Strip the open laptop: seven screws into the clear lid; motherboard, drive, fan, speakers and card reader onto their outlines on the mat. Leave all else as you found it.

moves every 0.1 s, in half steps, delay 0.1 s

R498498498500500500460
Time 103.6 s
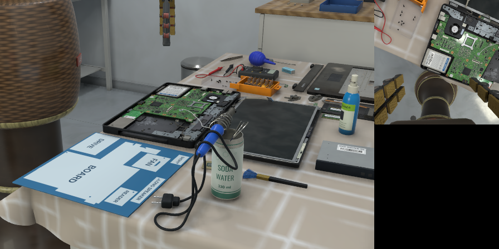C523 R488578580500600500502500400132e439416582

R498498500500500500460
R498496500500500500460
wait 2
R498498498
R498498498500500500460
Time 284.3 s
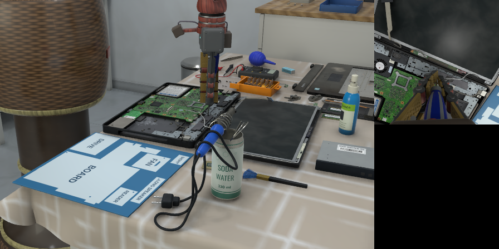C523 R516601524500600500494500400010e468445559

R496496500500620500500
R496496502500620500500
R496496502500620500500
R496496502498620500500
R496496502498620500500
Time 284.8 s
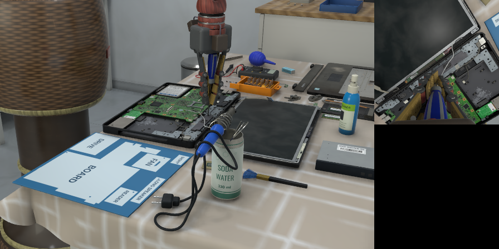C523 R516601524500600500411500455010e468445559

R496496502500620500500
R498496504500620500500
R498496502500620500500
R498496504498620500500
R498496504498620500500
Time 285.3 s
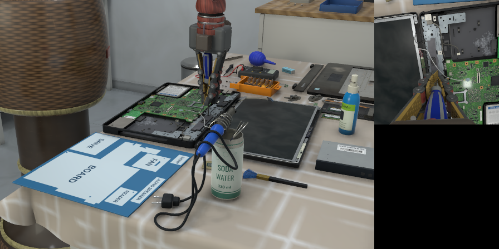C523 R516601524500600500423500563010e467445559

R498496504498620500500
R498496504500612500500
R498498502500572500500
R498500502500530500500
R498500502
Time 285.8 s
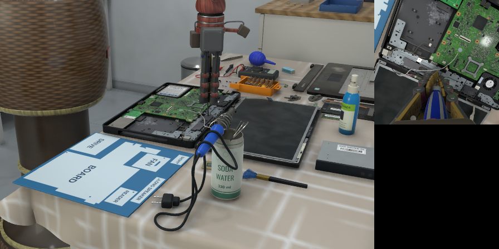C523 R516601524500600500496500600010e468445559

R498498502500494500500
R498498502500454500500
R498498500500410498500
R498498500500384498500
R498498500500380500500
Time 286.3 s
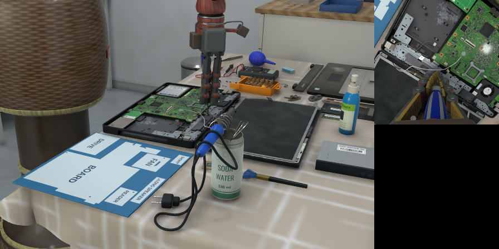C523 R516601524500600500467500594010e468446559

R498498500500380500500
R498498500500382500500
R498498502500382500500
R498498502500380500500
R500498502500380500500
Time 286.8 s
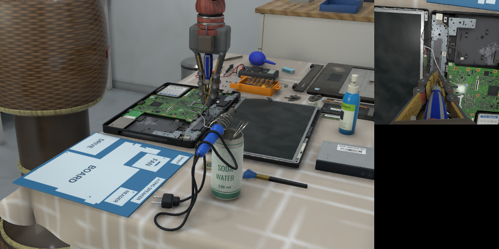C523 R516601524500600500402500519010e467446559

R500498502500388500500
R500498502500426500500
hold
R498498500500494500500
hold
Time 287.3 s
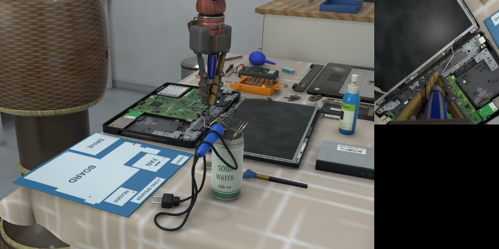C523 R516601524500600500415500447010e468446559

hold
R498498502
hold
R498498502500494500500
R498498502500454500500
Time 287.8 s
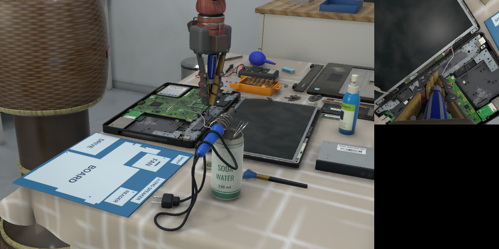C523 R516601523500600500415500447010e468446559

R500498502500412500500
R500498502500386500500
R500498504500382500500
R500498504500380500500
R500498504500380500500
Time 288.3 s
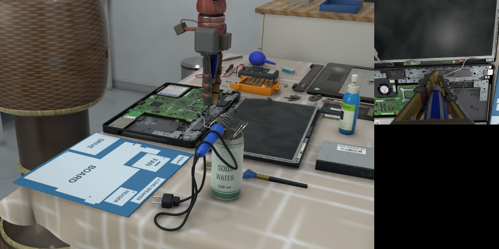C523 R516601524500600500481500402010e468446559

R500498504500380500500
R498498504500388500500
R498498502500426500500
R498498502
hold
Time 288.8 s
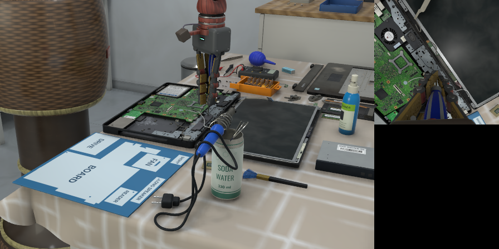C523 R516601524500600499561500421010e468446559

hold
hold
hold
R498498504502454500500
R498498504502406500500
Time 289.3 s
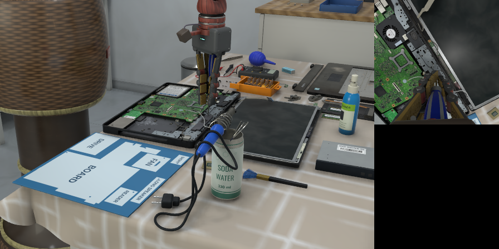C523 R516601524500600499561500421010e468446559

R498498504500382500500
R496498504500380498500
R496498504500380500500
R496498504500386500500
R498498502500426500500
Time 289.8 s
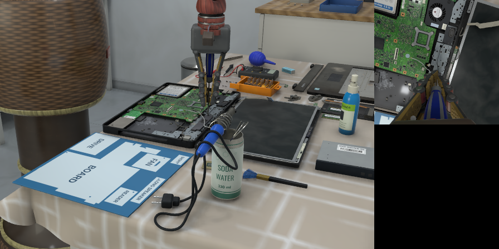C523 R516601524500600499599500512010e468446559

R498498502
hold
R498498502500500500500
hold
hold
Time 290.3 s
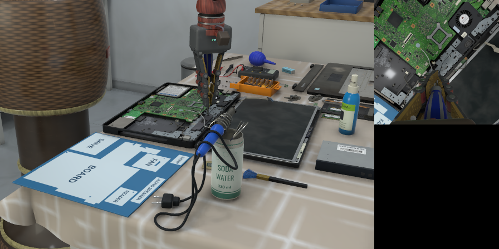C523 R516601524500600499594500534010e468446559

R498496502
R498494502500508500500
R500492502500548500500
R500494500500590500500
R502494500500614500500
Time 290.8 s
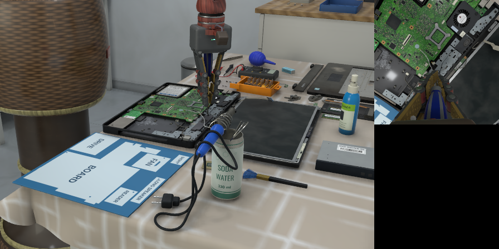C523 R516601525500600500597501523010e468445559

R500496500500620500500
R500496500498620500500
R498496500498620500500
R500496500498620500500
R498496500500620500500
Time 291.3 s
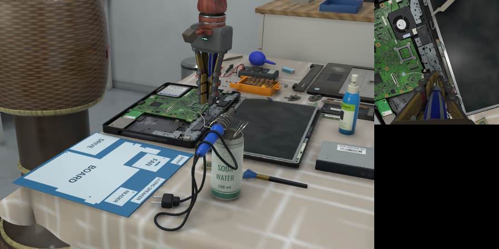C523 R516601524500600500570500429010e468445559

R498496500500618500500
R498496498500620500500
R498496500498620500500
R496496500498620500500
R496496502498620500500
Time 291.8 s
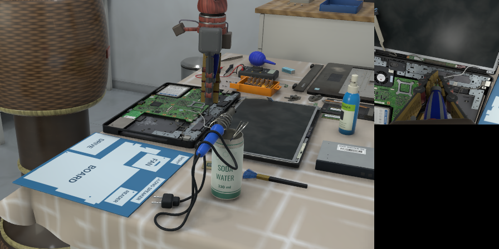C523 R516601524499600500473500404010e468446559

R496496500500620498500
R496496502500620498500
R496496502500620500500
R496496502500620500500
R496496502500620500500
